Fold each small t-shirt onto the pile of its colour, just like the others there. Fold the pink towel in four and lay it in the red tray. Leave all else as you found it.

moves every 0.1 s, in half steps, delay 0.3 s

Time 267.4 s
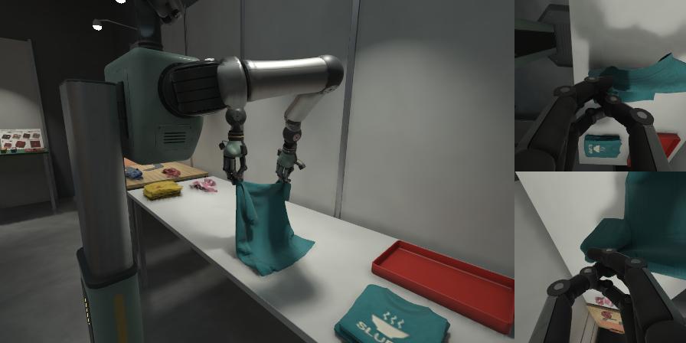C513 R532571528496591541428526436000t500499641i523493641m500514650r477489641e543471430 L479560481500600500575500566000t500502642i523507641m500487650r477508641e447452537

R507498488 L508498486 B500508500
R505498489 L506500490 B500507500
R505498489 L505500492 B500506500
R504498493 L503498492 B500505500
R503498495 L501498494 B500504500
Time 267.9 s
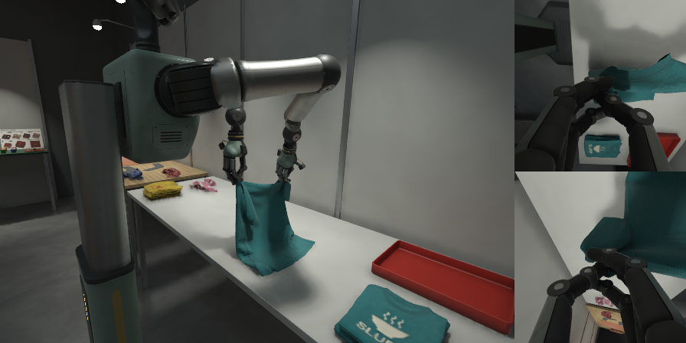C513 R532571528496591541428526436000t500499641i523493641m500514650r477489641e542471430 L479559481500600500575500566000t500502642i523507641m500487650r477508641e447452537

R500498496e499496502 L500498496
Re499496502 B500501500
hold
hold
hold
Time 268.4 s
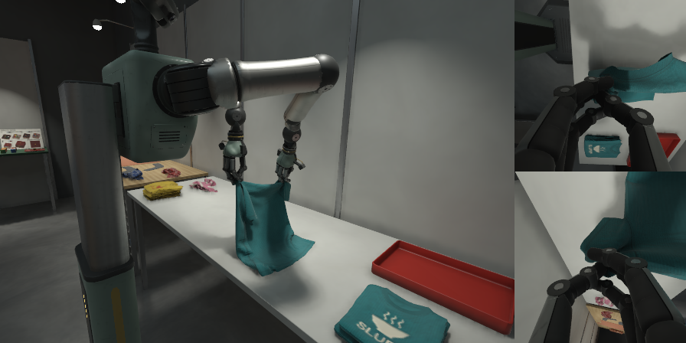C513 R532571528496591541428526436000t500499641i523493641m500514650r477489641e541470430 L479559481500600500575500566000t500502642i523507641m500487650r477508641e446452537

hold
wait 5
R491506506 L491506506
R484518514 L485516512
R477528521 L477528521
R474536526502500501500 L473534528
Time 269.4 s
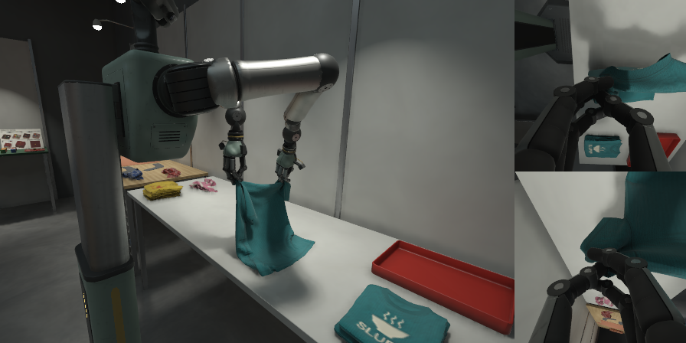C513 R531571528496591541428526436000t500499641i523493641m500514650r477489641e540471431 L479560481500600500575500566000t500502642i523507641m500487650r477508641e446453538

R472538530 L472536530
R470538529 L471538527
R471536527 L471538527
R472536525503498499500 L471536527
R474536526 L473536528
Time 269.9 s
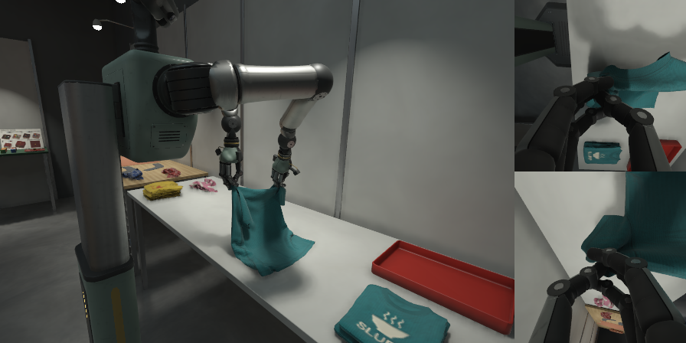C513 R526580535495591542428525436000t500499641i523493641m500514650r477489641e538478439 L473568488500600500575500566000t500502642i523507641m500487650r477508641e444458544

R474536526502500501500 L473538528
R474534526 L473536528e486518519
R475534525502500501500 L470536529e483520523
R473534524 L471536527
R476534523 L471536527500498500500
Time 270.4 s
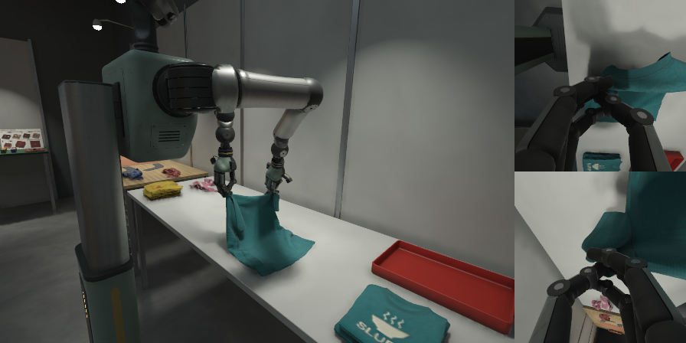C513 R519591542494590543428526436000t500499641i523493641m500514650r477489641e534486447 L466579495500600500575500566000t500502642i523507641m500487650r477508641e440465550

R475534525502500501500 L473536528
R475532525 L473536528
R476532523 L473538528
R477532521 L473536528e468540529
R476530523502500501500e470528529 L471536527e460550534
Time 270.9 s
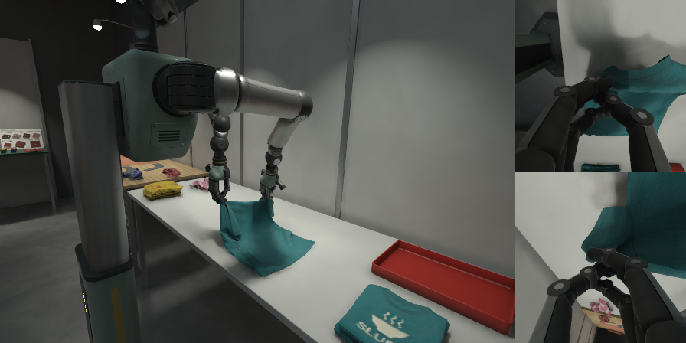C513 R512600549493590544428526436000t500499641i523493641m500514650r477489641e528495455 L459589503500600500575500567000t500502642i523507641m500487650r477508641e435472557

R476530523e469528528 L471534527e453554537
R478530524503498499500e467530522 L473534528e451552533
R477532521503498499500e467534522 L473536528e454542525
R480528521503500502500e467534522 L473536528e455542524
R479528518 L474536526e445548524
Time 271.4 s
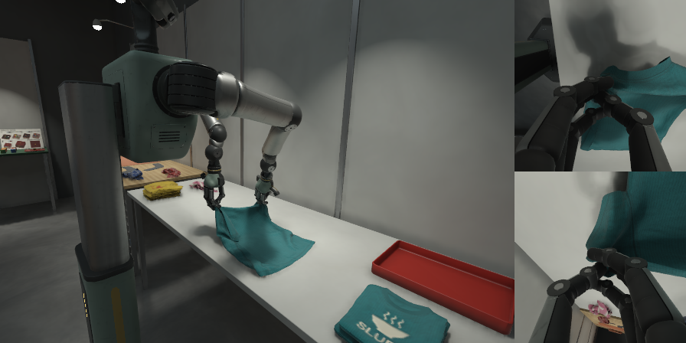C513 R506610557492589545428526436000t500499641i523493641m500514650r477489641e520502462 L451600512500600500575500567000t500502642i523507641m500487650r477508641e424485565

R481526519 L474534526e441546522
R479524518502500501500 L474536526e442546518
R482520517 L473536528e449534513
R483520515 L474536526
R484518514 L477536526501500498500e455526507
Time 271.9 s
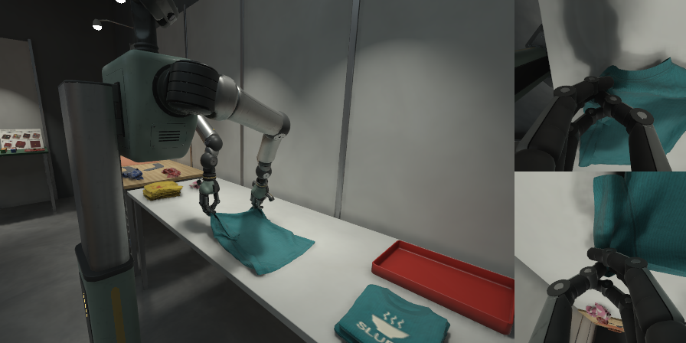C513 R501617562491589546428526436000t500499641i523493641m500514650r477489641e511510467 L445609519500600500575500567000t500502642i523507641m500487650r477508641e410497571

R485516512 L475538525e449532506
R486514510 L472538525e453528504
R488512511e461530509 L476536523
R489510507 L481530519
R493506503 L487520513e474516500
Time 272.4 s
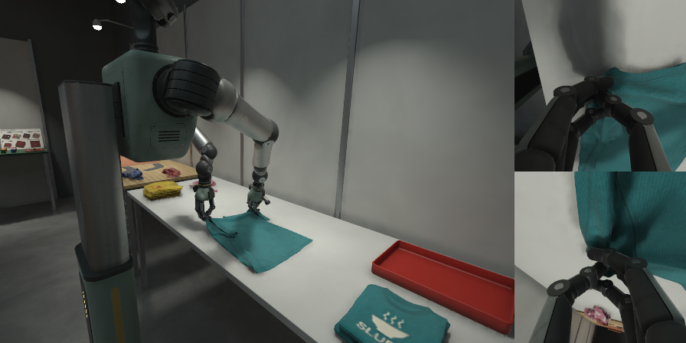C513 R496623568491588546428526436000t500499641i523493641m500514650r477489641e502516471 L437621528500600500575500567000t500502642i523507641m500487650r477508641e397504573

L492508505
hold
L501498498
hold
hold
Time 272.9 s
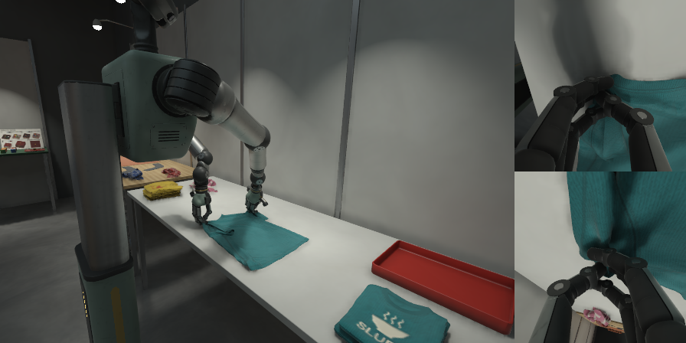C513 R494625570491588546428526436000t500499641i523493641m500514650r477489641e498519472 L434626532500600500575500567000t500502642i523507641m500487650r477508641e392508573

hold
Rt500510494i500503501m500481492r500504502 Lt500488492i500497501m500520491r500497501
Rt500494500i500516504m500495495r500516504 Lt500503499i500484504m500506495r500484504
Rt500477503i500530505m500510497r500527505 Lt500522503i500475505m500489498r500474505
Rt500473504i500525503m500512497r500530504 Lt500523503i500473504m500489497r500472504
Rt500473503i500517501m500516499 Lt500527503i500481502m500483498r500480502
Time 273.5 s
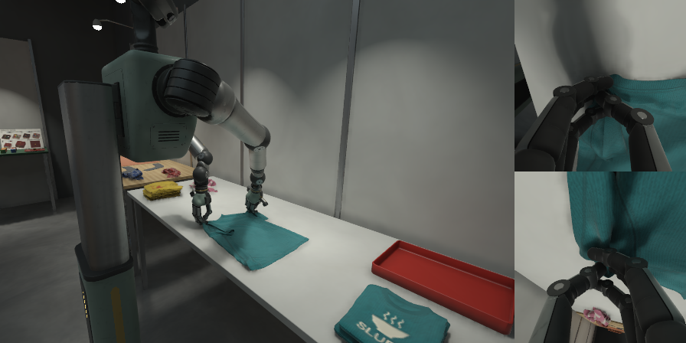C513 R495625569491588546428526436000t500499641i523498643m500514649r477493642e498519472 L434626532500600500575500567000t500503642i523503643m500487649r477504642e392508573

Rt500485502i500513501m500510500r500517501 Lt500516501i500485501m500490499r500484501
Lt500508500
Rm500501500
Rt500499500 Lr500498500
hold
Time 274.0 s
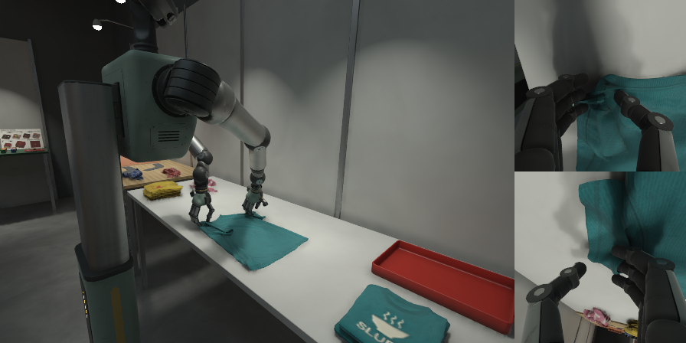C513 R495625569491588546428526436041t500470645i523526646m500529646r477526646e498519472 L434626532500600500575500567041t500530645i523473647m500471646r477473647e392508573

Ri500502500
L499496497
R499496497i500502500
hold
R499496497i500502500
R499496497 L499496497
R499494497
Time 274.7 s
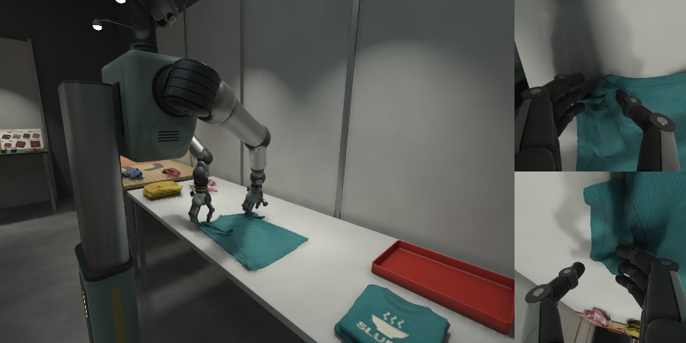C513 R495625570491588546428526436043t500469645i523529646m500529646r477529647e498519472 L434626532500600500575500567042t500530645i523471647m500471646r477471647e392507573

hold
R498496496
Ri500499500 L500496500
R499496497
L499498497
hold
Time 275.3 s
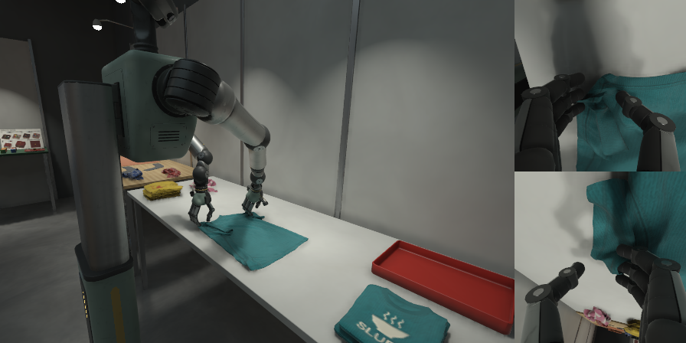C513 R494625570491588546428526436043t500469645i523530646m500529646r477529647e498519472 L434626532500600500575500567042t500530645i523471647m500471646r477471647e392507573

hold
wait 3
R499496494
hold
hold
hold
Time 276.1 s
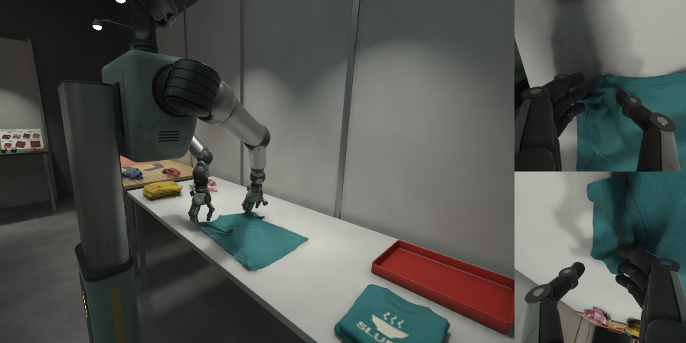C513 R494624570491588546428526436042t500469645i523529646m500529646r477529647e498519472 L434626532500600500575500567042t500530645i523471647m500471646r477471647e392507573

hold
R500478493498500499500 L498480499
R500458493497500498500 L497462501499500502500
R504438490493502496500 L497446501
R505430484492502495500 L494442499
R513430475490502494500 L496448500
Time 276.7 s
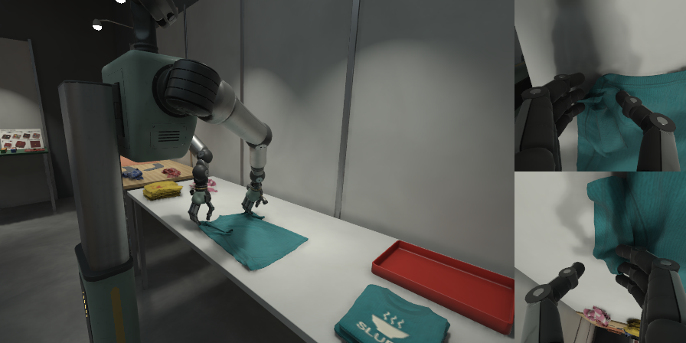C513 R495620570492589545428526436042t500469645i523529646m500529646r477529647e501515472 L433622532500600500574500567042t500530645i523471647m500471646r477471647e390505574

R521436466487502494500 L497460498
R530440455486504496500 L497468498
R537446445487504499500 L498472499
R544450438487502499500 L498476499500502500500
R546456434488502497500 L498478499
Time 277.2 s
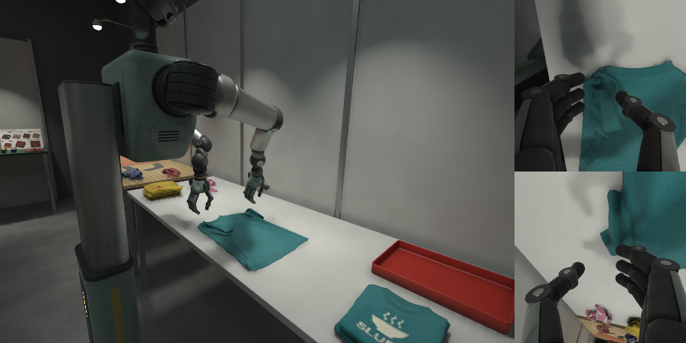C513 R500602561498594535427522435042t500469645i523529646m500529646r477529647e511500470 L432609533500600499574501567042t500530645i523471647m500471646r477471647e387498575

R544466433488502497500e534458472 L497482498
R540474436488502497500 L497484498
R539478437488500500500 L497486498
R538482436490500501500 L497488498
R538484436490500501500 L498488499e506488499
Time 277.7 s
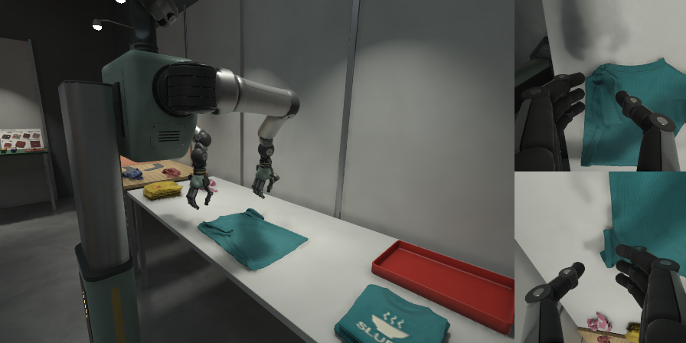C513 R511593546501597525427518434042t500469645i523529646m500529646r477529647e523488461 L432604533500600499575501566042t500530645i523471647m500471646r477471647e385495576

R537484433490500501500 L499486497
R537484433493500500500 L499488497
R537486433493502500500 L497490498
R535488432490502501500 L497490498
R536490431490500501500 L498490499
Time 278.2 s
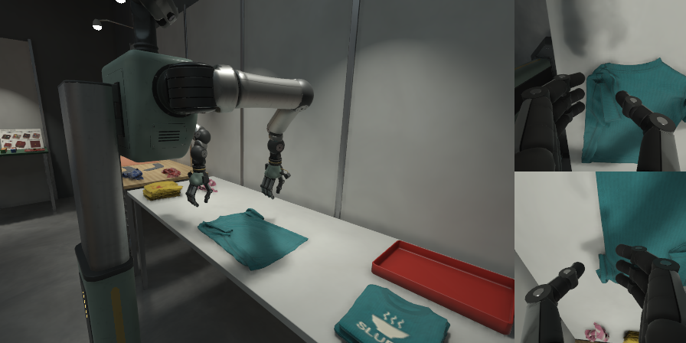C513 R522589529500599517426512433042t500469645i523529646m500529646r477529647e532483450 L431601533500600499575501566042t500530645i523471647m500471646r477471647e384493576

R536490428492500502500 L498490499
R537492426493500500500 L498490499
R538492425491500499500e518482457 L499492497
R538492425490500501500e514482462 L499494497
R535494425492500502500 L497496498
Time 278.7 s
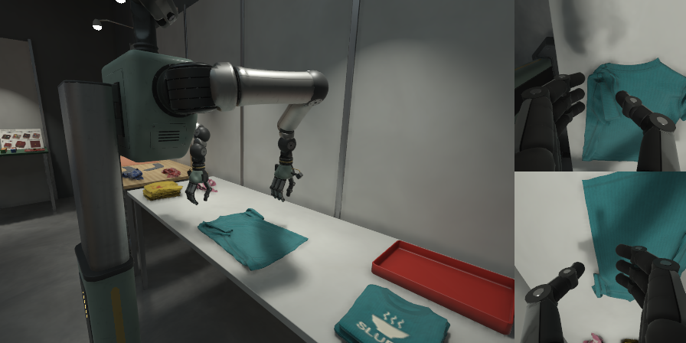C513 R532587510500600509426506433042t500469645i523529646m500529646r477529647e539479437 L431599533500600499575501566042t500530645i523471647m500471646r477471647e383491576

R535496425493502500500 L497496501
R529500435493502500500
R521496454494500501500
R510498476
R501498491498500499500
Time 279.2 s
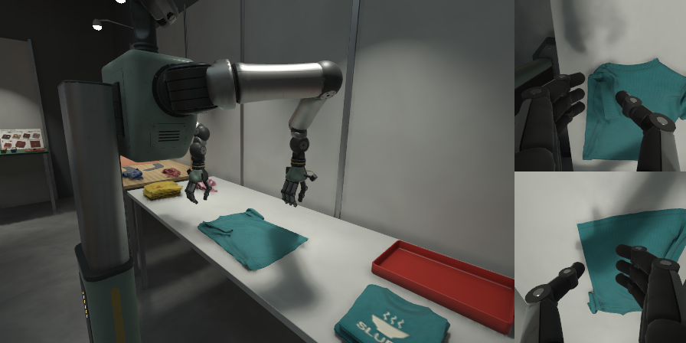C513 R542586491499600502425501434042t500469645i523529646m500529646r477529647e543476424 L431598533500600499575501566042t500530645i523471647m500471646r477471647e382491576

hold
R498498499
hold
hold
R498500499
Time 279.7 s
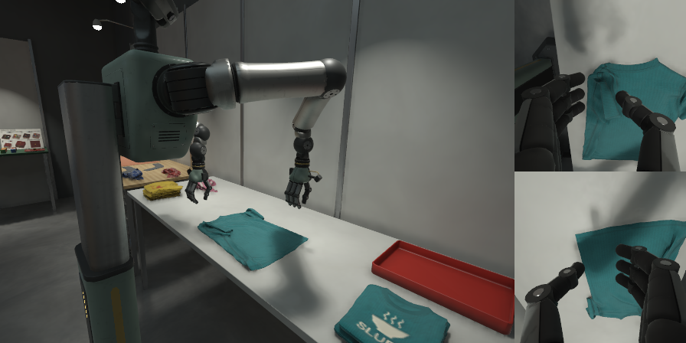C513 R543585488499600500425500433042t500469645i523529646m500529646r477529647e544475422 L431598534500600499575501566042t500530645i523471647m500471646r477471647e382491576

R500502500
hold
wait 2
R487500487 L504498493500498500500t500501500i500499500m500499500r500499500
R473502476 L509498489
R461506464 L515500483500496500500r500499500
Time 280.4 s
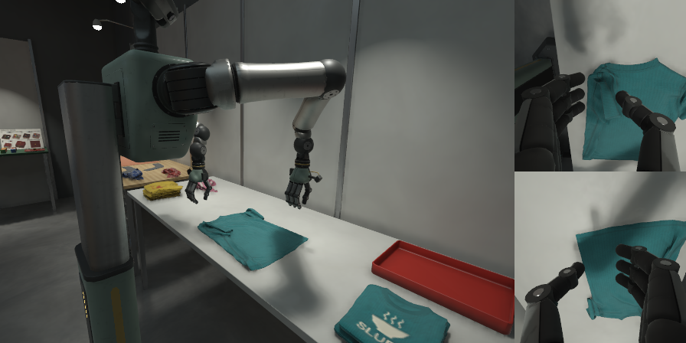C513 R543586488499600500425500433042t500469645i523529646m500529646r477529647e544476423 L431598534500600499575501566042t500530645i523471647m500471646r477471647e382491576

R450510455 L519502481502494501500
R447514453e505504477 L523502479502496501500
R448516455e503504483 L525504478501496498500
R448518455 L524506480501494498500
R447520457500500500500 L524506480500494500500
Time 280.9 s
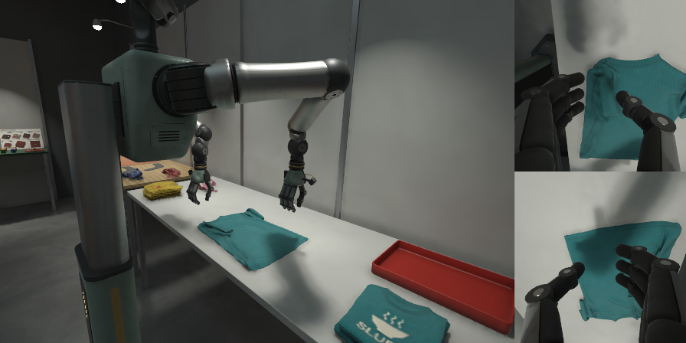C513 R534588480499600500425500433042t500469645i523529646m500529646r477529647e545476416 L434599530499600500573501569043t500531645i523471647m500470646r477471647e390492576

R448524455 L525508478500496500500
R449524457498500499500 L527510476500496500500
R449526457 L528510478500494500500
R450526459 L528510478500494500500
R452528460 L527512479501496498500
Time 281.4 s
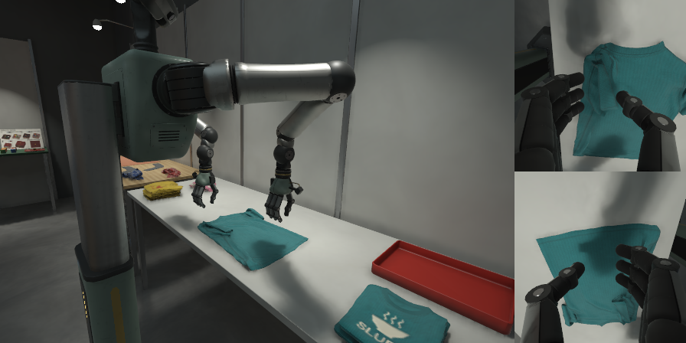C513 R519594467500600500425500434042t500469645i523529646m500529646r477529647e546480412 L443601524499600500569500572043t500531645i523471647m500470646r477470647e401495574

R453528461e502538489 L527514479501496498500
R452530463e499546490 L528516478500494500500e540512485
R454532464e499540497 L528518475500492500500e539516482
R456536465 L530526474500492500500e541520481
R453540466 L530532474500492500500
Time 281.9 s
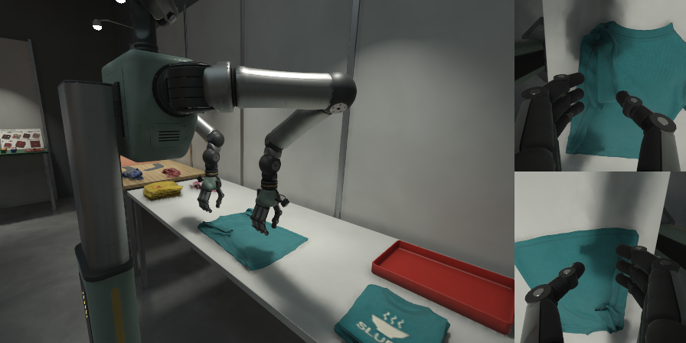C513 R506602457500600500425500434042t500469645i523529646m500529646r477529647e547490410 L451605519499600500565500576043t500531645i523471647m500470646r477470647e412499570

R454544469e492560495 L532536475500492500500
R457544471e490566486 L531540477501492498500
R467538474e491548492 L524534480499494497500
R476526482e494524501 L518524486498496499500
R485512490e496512502 L509512494500498500500
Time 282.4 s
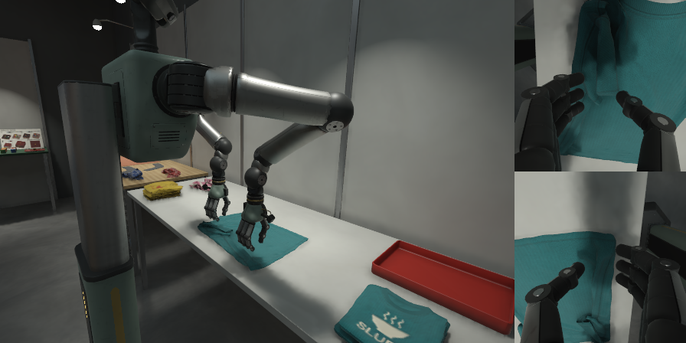C513 R494614448500600499425499434042t500469645i523529646m500529646r477529647e545503409 L459614512499600500559500580043t500531645i523471647m500470646r477470647e423506563

hold
hold
hold
hold
hold
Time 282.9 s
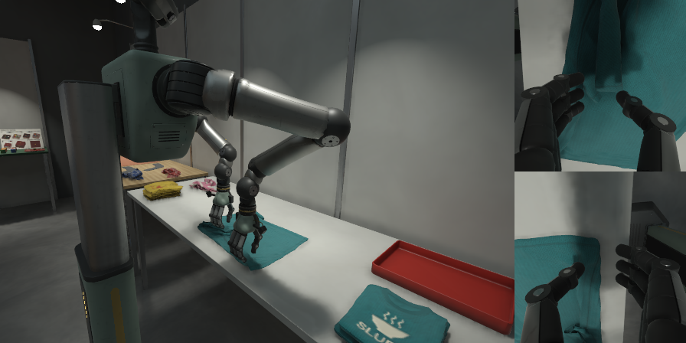C513 R491617445500600500425500434042t500469645i523529646m500529646r477529647e544507409 L462618510500600500558500582043t500531645i523471647m500470646r477470647e425509561

R499500502
L496500500
hold
R497498501
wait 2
R498500499t500504500i500497500m500497500r500497500 L503498507497496501500t500497500i500503500m500503500r500504500
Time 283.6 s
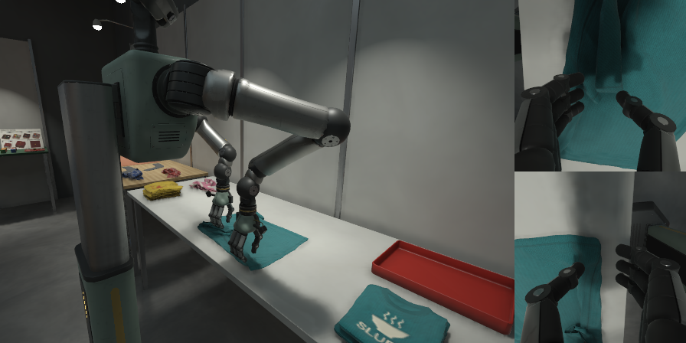C513 R491618446500600500425500434042t500469645i523529646m500529646r477529647e544507409 L462618510500600500558500582043t500531645i523471647m500470646r477470647e425509561

R499504497501498498500t500505500i500496500m500496500r500495500 L508500514493494503500i500502500m500501500r500502500
R499510497t500505500i500496500m500496500 L510504522490492505500t500490498i500506499m500505499r500505499
R501512498t500501500i500501500m500500501r500499500 L512506526489490507500t500498500i500502500m500502500r500501500
R501514498t500506499i500498500m500497500r500498500 L511508524487490506500t500495499i500503500m500503500r500503500
R502516497t500502500i500499500m500499500r500499500 L508512517487490506500t500502501i500499501m500500501r500500501
R500518496t500502499i500499500 L504514512489490507500i500499500
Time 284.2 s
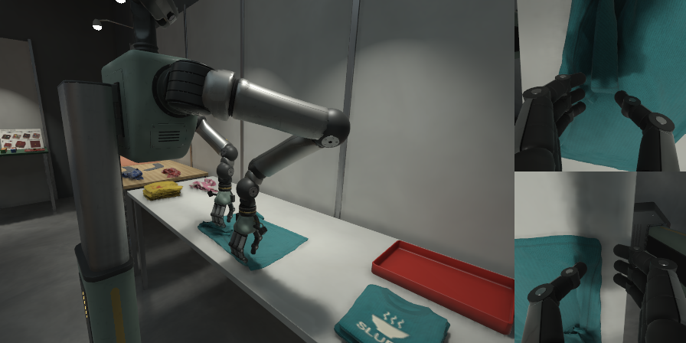C513 R491619446500600500426500433034t500474645i523525646m500526646r477524646e544508409 L464619514497600495554506584035t500526644i523474646m500473646r477474646e422508563

R499520497t500499500i500498500m500498500e496518488 L502514508489490507500r500499500
R500522500e493526484 L499518506487492506500
R500524500e494524487 L498522503490494505500
R500520500e495516492 L497522501492494505500
R500514500 L497516501494496501500
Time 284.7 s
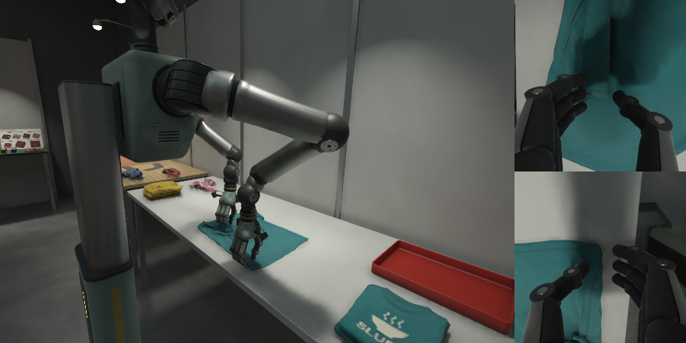C513 R492624445500600500426500433031t500476645i523524646m500524647r477524646e543512406 L466622518491598482545520587036t500527645i523474647m500473647r477474647e420511563

L497508501497498501500
R497502498
hold
hold
Lt500498500i500502500m500503500r500502500
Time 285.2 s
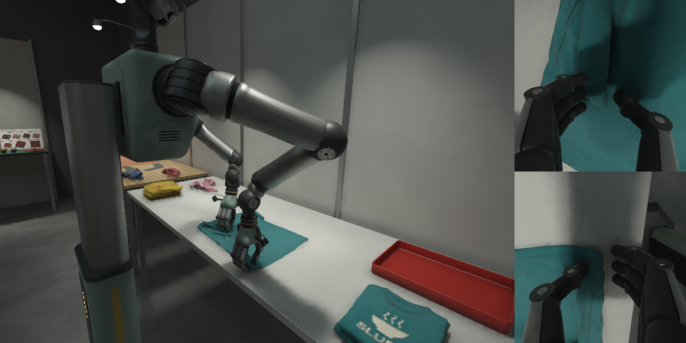C513 R493628445501600500426500433030t500475645i523523646m500523647r477524646e542515405 L465627518489597476541526587036t500527645i523474647m500473647r477474647e420514562

L498500499t500495500i500505500m500506500r500505500
L498502499t500495500
L497502498t500495500i500505500m500506500r500505500
Lt500495500i500505500m500506500r500505500
L498500499t500495500i500505500m500506500r500505500
L499502497t500495500i500505500m500506500r500505500
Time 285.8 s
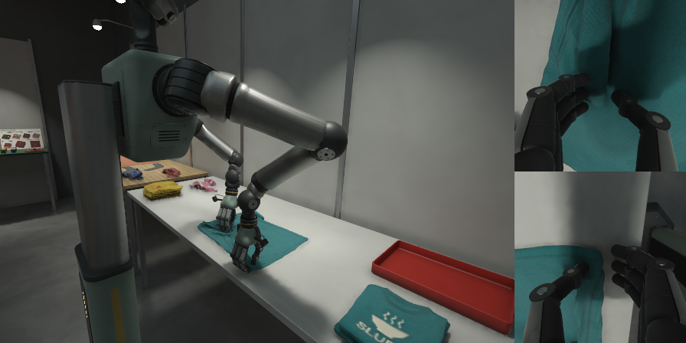C513 R492629445500600500426500433030t500475645i523523646m500523647r477524646e542515405 L465627518489597477541526587027t500523645i523478647m500479647r477478647e420514562

Lt500495500i500505500m500506500r500505500
L497500498t500495500i500505500m500506500r500505500
L497500498t500495500i500505500m500506500r500505500
Lt500495500i500505500m500506500r500505500
L498502499t500495500i500505500m500506499r500505500
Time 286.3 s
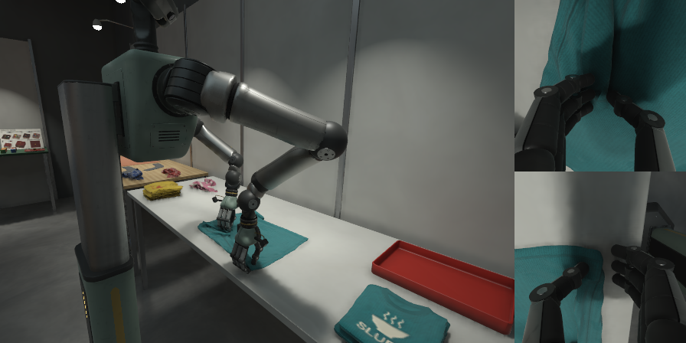C513 R492629445500600500426500433030t500475645i523523646m500523647r477524646e542515405 L465628518489597477541526587011t500516645i523485647m500487647r477485647e420514562

L497502498t500495500i500505500m500507499r500505500
Lt500495500i500505500r500505500
Lt500494500i500506500m500507499r500506500
Lt500498499i500506500m500503499r500506500
Lt500497498i500504499m500505498r500503499
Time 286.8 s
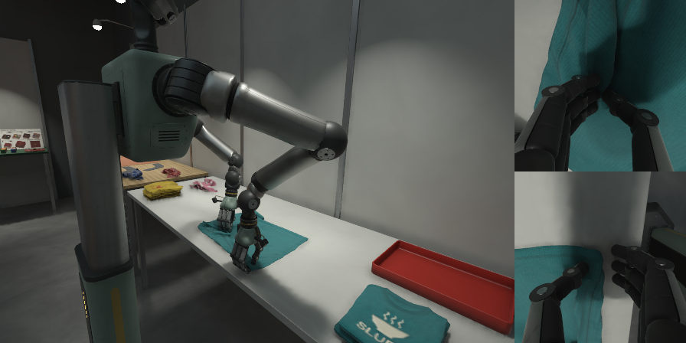C513 R492629445500600500426500433030t500475645i523523646m500523647r477524646e542515405 L465628517489597477541526587001t500511646i523492647m500493648r477492647e420515562

Lt500487495i500505498m500510496r500505498
Lt500479490i500508496m500514494r500508496
Lt500473486i500511494m500518492r500510495
Lt500475486
hold
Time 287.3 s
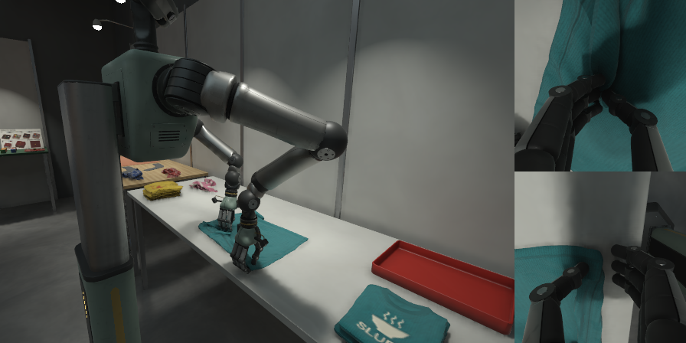C513 R492629445500600500426500433030t500475645i523523646m500523647r477524646e542515405 L465628517489597477541526587000t500509646i523500646m500492649r477501645e420515562

hold
Li500501500
Lm500523490
R498500499
R498502499
R498504499
R497504501
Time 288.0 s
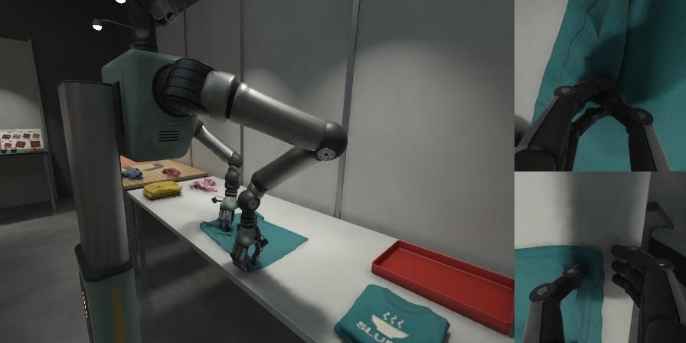C513 R492629445500600500426500433030t500475645i523523646m500523647r477524646e542515405 L465628517489597477541526587000t500504644i523508642m500488650r477508641e420515562

R497504501
R500504500
R500504500
R498504499
R498504499
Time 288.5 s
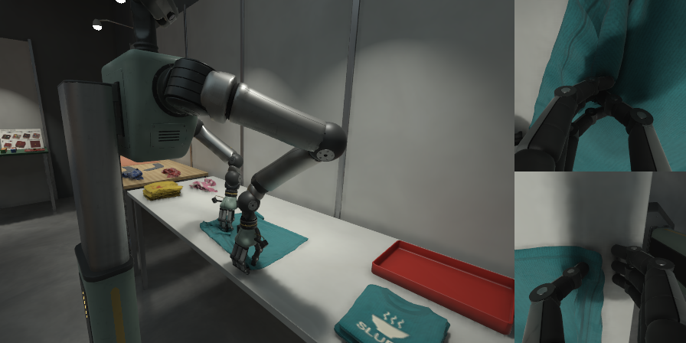C513 R492630445500600500426500433030t500475645i523523646m500523647r477524646e541516405 L465628517489597477541526587000t500504644i523508642m500488650r477508641e420515562

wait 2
Rt500501500i500498500m500497500r500498500
Rt500504500i500496500m500495500r500495500
hold
Ri500496500m500495500r500495500
Rt500503501i500496500m500495500r500495500
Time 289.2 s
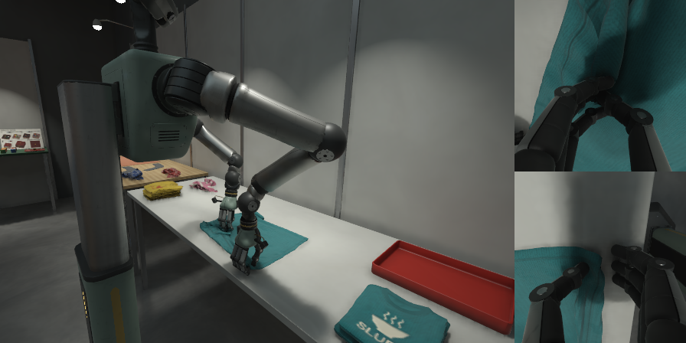C513 R492630445501600500426501433027t500476644i523521646m500521647r477522646e541516405 L465628517489597477541526587000t500504644i523508642m500488650r477508641e420515562

Rt500503501i500496500m500495500r500495500
Rt500503500i500496500m500495500r500495500
Rt500504500i500496500m500495500r500495500
Rt500504500i500496500m500495500r500495500
Ri500496500m500495500r500495500
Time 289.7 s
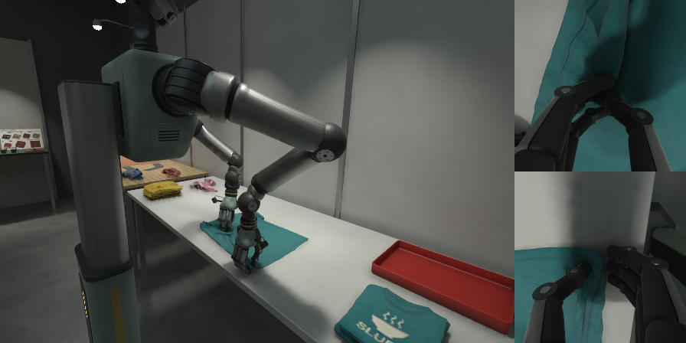C513 R493630445501600501426501433015t500481645i523516646m500514647r477515646e541516405 L465628517489597477541526587000t500504644i523508642m500488650r477508641e420515562

Rt500503501i500496500m500495500r500495500
Rt500503501i500496500m500495500r500495500
Rt500504500i500496500m500495500r500495500
Rt500504500i500496500m500495500r500495500
Rt500504500i500496500m500495500r500495500
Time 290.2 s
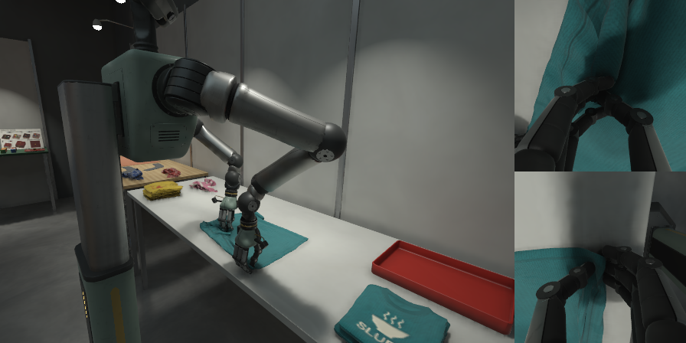C513 R492630445501600501426501433004t500485645i523510646m500507647r477507647e541516405 L465628517489597477541526587000t500504644i523508642m500488650r477508641e420515562

Rt500499500i500495500r500495499
Ri500495500m500495499r500497500
R498504499i500495500m500498499r500498500
Rt500504499i500500499m500496499
Rt500513495i500496497m500492496r500495497
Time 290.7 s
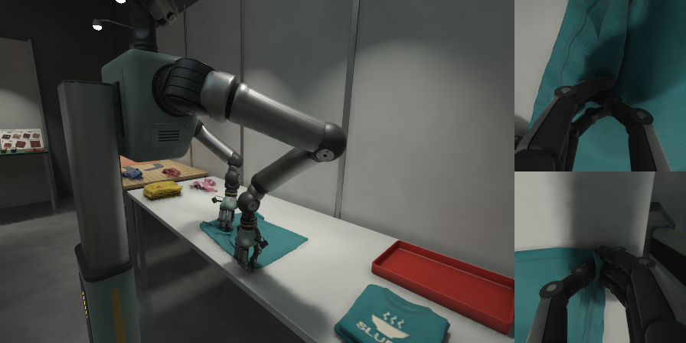C513 R492630445501600500426501433001t500486645i523505647m500504648r477501647e541516405 L465628517489597477541526587000t500504644i523508642m500488650r477508641e420515562

Rt500521490i500493495m500488494r500491494
Rt500523488i500492496m500486493r500490494
hold
Rt500521489
hold
